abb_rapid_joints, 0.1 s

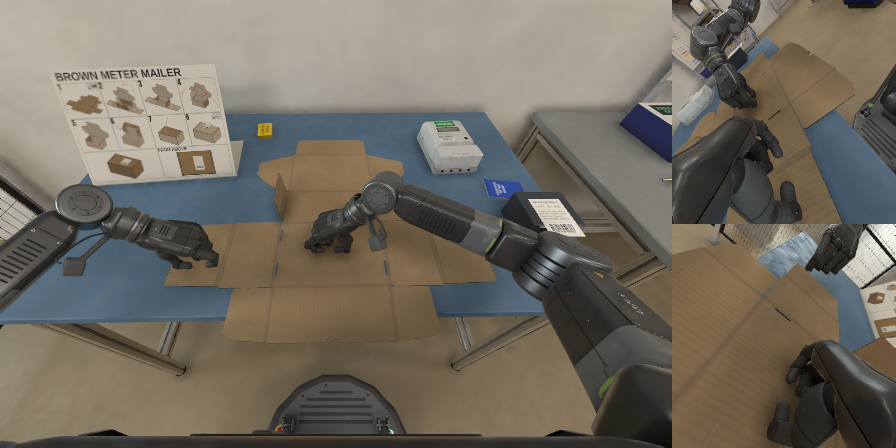R joints 59 25 -72 92 82 -61 -35, 425 18 855, 1 2 -100, -1 100 2, 12, tips 17 28 103, 18 67 105, 6 43 73, -10 41 65, -21 40 58. L joints 22 64 -25 101 109 -78 -72, 363 298 893, 1 -13 -99, -1 99 -13, 18, tips 16 -24 106, 17 -70 108, 6 -44 74, -10 -40 66, -21 -39 60. Torso joints 316. Base. Head 0 50. Camera 77 2 1402, 63 0 -78, 0 -100 0
T_ROB_R: MoveAbsJ [59.4,25.5,-72.1,91.7,81.6,-60.5,-34.8], vmax, fine, tool0;
T_ROB_R: g_MoveTo 12.3;
T_ROB_R: Set_thumb [16.6,27.6,103.0];
T_ROB_R: Set_index [17.7,66.6,104.5];
T_ROB_R: Set_middle [6.2,43.2,72.8];
T_ROB_R: Set_ring [-9.6,40.6,65.0];
T_ROB_R: Set_little [-20.9,39.5,58.1];
T_ROB_L: MoveAbsJ [22.5,64.5,-24.6,101.1,108.5,-77.6,-72.5], vmax, fine, tool0;
T_ROB_L: g_MoveTo 18.0;
T_ROB_L: Set_thumb [16.3,-23.8,105.9];
T_ROB_L: Set_index [17.4,-69.7,108.0];
T_ROB_L: Set_middle [6.0,-43.8,74.0];
T_ROB_L: Set_ring [-9.8,-40.1,66.1];
T_ROB_L: Set_little [-21.2,-39.2,59.8];
Set_torso [316.0];
Set_base [0.0,0.0,0.0];
Set_head [0.1,49.9];

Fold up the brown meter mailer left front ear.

T_ROB_R: MoveAbsJ [58.6,25.4,-72.8,90.8,81.2,-60.3,-35.7], vmax, fine, tool0;
T_ROB_R: g_MoveTo 16.8;
T_ROB_R: Set_thumb [16.9,24.7,106.1];
T_ROB_R: Set_index [16.8,69.1,107.6];
T_ROB_R: Set_middle [6.2,43.4,72.5];
T_ROB_R: Set_ring [-9.6,40.6,65.2];
T_ROB_R: Set_little [-21.5,39.3,57.6];
T_ROB_L: MoveAbsJ [17.9,66.6,-25.2,112.8,106.6,-70.0,-65.1], vmax, fine, tool0;
T_ROB_L: g_MoveTo 17.9;
T_ROB_L: Set_thumb [16.4,-24.5,106.0];
T_ROB_L: Set_index [16.7,-69.6,107.5];
T_ROB_L: Set_middle [6.8,-43.9,74.2];
T_ROB_L: Set_ring [-10.7,-40.1,66.1];
T_ROB_L: Set_little [-20.5,-38.7,60.0];
